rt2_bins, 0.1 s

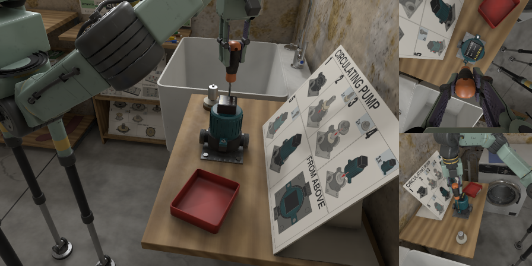R 596 297 240, 0 0 -100, -76 -65 0, 31. Base. Camera 790 -364 511, -31 74 -60, 92 40 2

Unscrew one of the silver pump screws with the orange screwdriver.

0 128 128 126 128 128 106 209 128 128 128
